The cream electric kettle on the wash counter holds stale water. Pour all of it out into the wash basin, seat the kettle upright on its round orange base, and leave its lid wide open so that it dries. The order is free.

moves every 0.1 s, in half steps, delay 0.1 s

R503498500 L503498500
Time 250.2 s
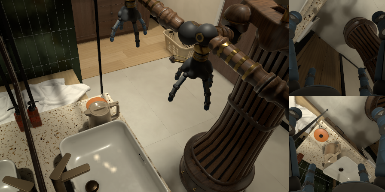C543 R489677573500600500547500412196t500390679i609500679m500609679r391500679e562630502 L563675451500600500453500588195t500610679i610500679m500390679r390500679e635629380

Ri503500499r497500499
Ri513500494r487500494
Ri523500489r477500489
Ri526500486r474500486
Ri521500486r479500486
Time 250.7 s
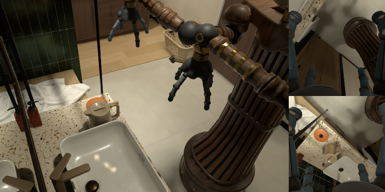C543 R489677573500600500547500412196t500390679i627500672m500609679r373500672e562630502 L563675451500600500453500588195t500610679i610500679m500390679r390500679e635629380

Ri514500489r486500489
Ri509500493r491500493
hold
Rt500501500
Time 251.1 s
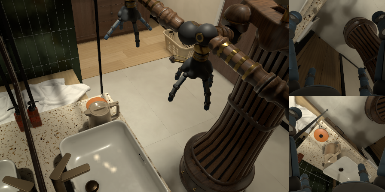C543 R489677573500600500547500412196t500390679i646500658m500609679r354500658e562630502 L563675451500600500453500588195t500610679i610500679m500390679r390500679e635629380

R498506491t500506500m500494500 L493506507501498501500
R488514475500498500500t500511500m500489500 L478520515504494504500
R476526454500496500500t500511500m500489500 L458534522507490507500
R467538438499494501500t500509500m500489500 L439546529508486509500
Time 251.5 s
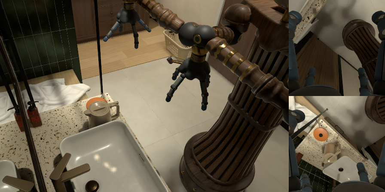C543 R487679569500600500548500412182t500399679i645500659m500601679r355500659e562631501 L559678453498600502450497587195t500610679i610500679m500390679r390500679e634630381

R462546426499494501500t500506500m500489500 L431554537509484510500
R461546422500494500500t500505500m500489500 L428558539511482512500
R461546422501494501500t500505500m500489500 L426558541512482513500
R461546422500494503500t500507500m500489500 L426558541511482515500
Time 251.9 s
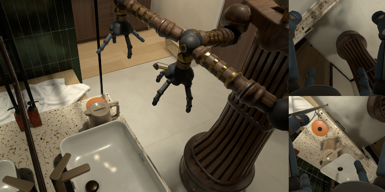C543 R478690552501600500552500415160t500408679i645500659m500587679r355500659e563637497 L542691461491599509440488579195t500610679i610500679m500390679r390500679e626638385

R461546422497494503500t500508500m500489500 L428558539511482515500
R461548422497494503500t500508500m500489500 L426558541512482513500
R461546422499492501500t500508500m500489500 L426558541512482513500
R461546422499492501500t500508500m500489500 L426560541511482515500
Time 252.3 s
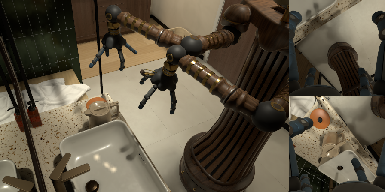C543 R468701535500600500556500417137t500418679i645500659m500574679r355500659e564643494 L525704470481597515431476569195t500610679i610500679m500390679r390500679e617647390

R459546423497494503500t500508500m500488500 L425560539511482515500
R459546423497494503500t500508500m500488500 L428558539512482513500
R459548423500494503500t500508500m500488500 L433560537512484513500
R462548423500494503500t500511500m500487500 L439562534509486513500
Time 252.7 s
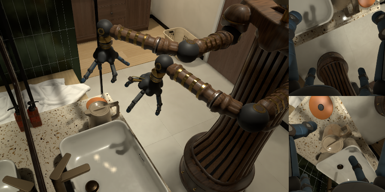C543 R459712517500600500560500420113t500428679i645500659m500560679r355500659e562649495 L508717479471594520425465556195t500610679i610500679m500390679r390500679e610656397

R465548429497494503500t500512499m500487499 L449564528508488512500
R467550438497494503500t500512500m500487494 L459564524507490510500
R473554446t500512500m500487489 L468566518505490509500
R476556454497496503500t500512500m500489487 L477564516505492506500
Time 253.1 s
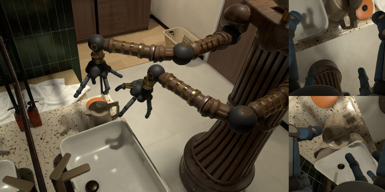C543 R451723502500600500564500423082t500442679i645500659m500544676r355500659e557656499 L497732485463590522423457548195t500610679i610500679m500390679r390500679e605666403

R480554461t500513496m500488489 L481560509504494504500e492552518
R486554470499498501500t500512491m500489494 L487558507501496504500
R490548477499498501500t500510490m500489498 L491552508501498504500
R494540484t500510488m500494499 L493542507501498504500
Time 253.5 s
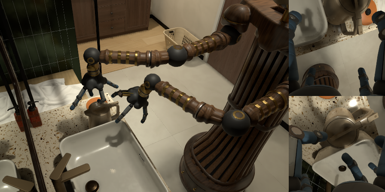C543 R446736493500600500565500424051t500459673i645500659m500529663r355500659e552663504 L492745487460589522422454544195t500610679i610500679m500390679r390500679e603676407

R498524491t500512492m500495500 L497528503
R503508497 L501510499
Rt500507499m500498500 L504500499
Rt500504500
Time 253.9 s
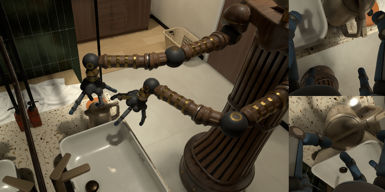C543 R445741491499600499565500424032t500472663i645500659m500523663r355500659e550666507 L491751487459588522423453543195t500610679i610500679m500390679r390500679e603680408

Rt500504500
R504498502t500497499m500498499
Rt500498498i499500500m500495497r501500500
R508496503t500503500i502500498m500500499r498500498 L504496499
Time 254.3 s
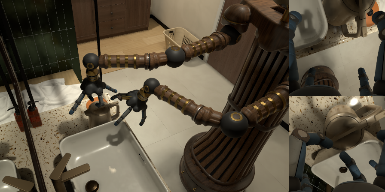C543 R445741491499600499565500424030t500473663i644500659m500522663r356500659e550666507 L491751487459588522423453543195t500610679i610500679m500390679r390500679e603680408

Ri503500497m500501501r497500497
hold
Rt500501500i505500496r495500496
Rm500501500
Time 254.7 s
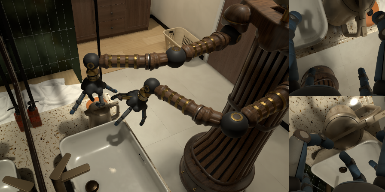C543 R445741491499600499566500424025t500477663i643500660m500522663r357500660e551666506 L491750487459588522423453543195t500610679i610500679m500390679r390500679e603679408

R504500502i502500498r498500498 L501500501
R503512503 L494510503
R503526503 L486522502
R500536503501502501500 L481530503501502499500
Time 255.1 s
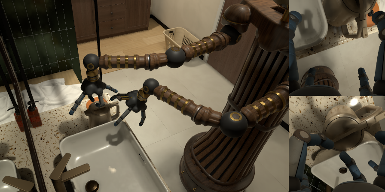C543 R445743492499600499565500424026t500477663i646500658m500523663r354500658e550667506 L490752487459588522423453543195t500610679i610500679m500390679r390500679e602680409

R500534500 L480530505
R503530500 L483528502
R506524500 L491526502500502503500
R506518500 L500522500
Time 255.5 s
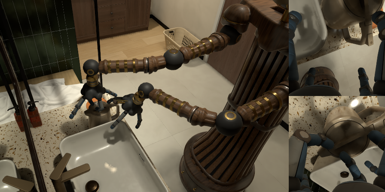C543 R444751492499600499565500424026t500477663i646500658m500523663r354500658e549671508 L485759488460589523423454543195t500610679i610500679m500390679r390500679e600684414

R506516500 L501518499
R506516500 L501516499
R506516500 L503518500
L504520499
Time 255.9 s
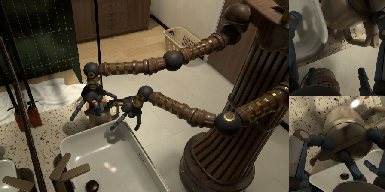C543 R444754492498600500565501424025t500479661i646500658m500523663r354500658e549673509 L485763488459588524424452544195t500611678i610500679m500390679r390500679e600687415

R504510502t500497503 L504524499
Rt500497504 L503520500499500496500t500495502
Lt500492503
Rt500496505 Lt500490504
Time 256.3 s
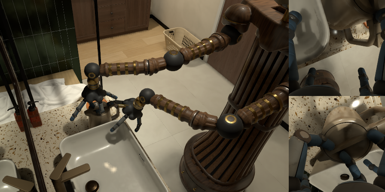C543 R444755492498600500565501424024t500480660i646500658m500523663r354500658e549674509 L485765488457587525425450543195t500616676i610500679m500390679r390500679e602689414

Rt500495505 Lt500489504
Rt500498504m500497500 Lt500488505
Rt500502503m500495500 Lt500487505
Rt500502502 Lt500486505
Rt500502502m500495500 Lt500485505
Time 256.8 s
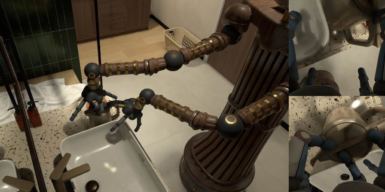C543 R444754492498600500565502424020t500481661i646500658m500521663r354500658e549674509 L485765488456586526425449543195t500615677i610500679m500390679r390500679e602689413

Rt500502502m500495500 Lt500485506
Rt500502503m500500499 L503512500t500484506
Rt500502502m500501499 Lt500484506
Rt500503502m500502500 Lt500483505
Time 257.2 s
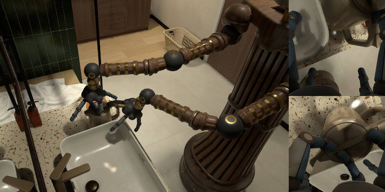C543 R444755491498600500565501424010t500487661i646500658m500516663r354500658e549674509 L485765488456586526425449543195t500613678i610500679m500390679r390500679e602689413

Rt500498501m500499500 Lt500483505
Rt500500499i497500502m500494497r503500502 Lt500483505
Ri494500505m500492496r506500505 Lt500483505
Rt500502499i492500506r508500506 Lt500482505
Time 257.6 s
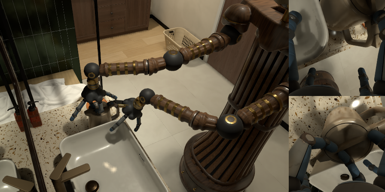C543 R444755492498600500565501424010t500488661i645500658m500517662r355500658e549674509 L485765489456586526426449543195t500612678i610500679m500390679r390500679e602689413

Ri494500505m500492495r506500505
Rt500504499i493500505r507500505 Lt500482506
Rt500504498i494500504m500491494r506500504 L504516499t500481506
R504506502499498499500i494500504m500490493r506500504
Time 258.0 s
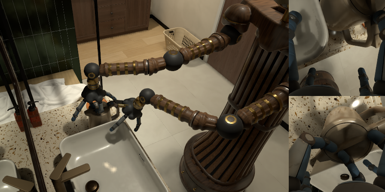C543 R444755492498600500565501424009t500488661i637500665m500517662r363500665e549674509 L484765489456586526425449543195t500612678i610500679m500390679r390500679e602689413

R504504502499484499500 L504518499
R504502502500470500500t500505497i496500503m500488492r504500503 L504520499t500481505
R504502502500464500500 L506522497t500480505
R503502500499462499500t500507495i496500503m502486490r504500503 L506524497
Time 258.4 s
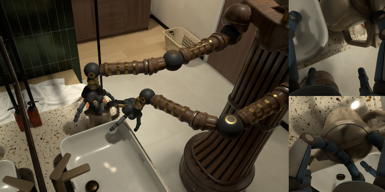C543 R444755492498600499573501431010t500488662i631500669m498517663r369500669e549674509 L484765489455586526426448543195t500611678i610500679m500390679r390500679e602690413

R503502500499460499500i496500502m504485489r504500502
R503502500500460500500t500508494i496500502m506484488r504500502 Lt500479506
R501500499500460500500t500509493i496500502m508483486r504500502
R501500499499460499500 Lt500478506
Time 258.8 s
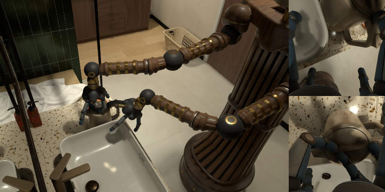C543 R445754492498600499589501454011t500487662i626500672m494518664r374500672e549674509 L484765489455585527426448542195t500612678i610500679m500390679r390500679e602690413

R503500497499460499500t500510492i497500502m512481484r503500502
R503498497500462500500i497500502m514480483r503500502 L506522500
R504494496500476500500t499510492i496500502m515479483r504500502 Lt500477507
R504488496499490499500t499510492i496500502m517478482r504500502
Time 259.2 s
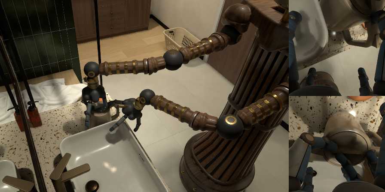C543 R444754492498600499598501480012t500488662i623500674m489519664r377500674e549674509 L484765489455585527426447542195t500612678i610500679m500390679r390500679e602690413

R504482499t499511491i496500502m518478481r504500502 L509520498t500476507
R504478502t499511490i497500501m519477480r503500501 L509520498
R503476503t498512489i497500501r503500501 Lt500475507
R504482502t498511490m520478480 Lt500474507
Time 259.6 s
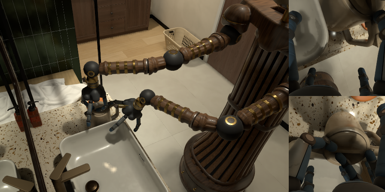C543 R445752491499600498599501484011t500488663i618500676m489518664r382500676e549672508 L484765489455585527426447542195t500612678i610500679m500390679r390500679e602690412

R503486503t498511490m521477480
R503488503t498511490
R503490503t498511490i499500501r501500501 Lt500473507
Rt498511490
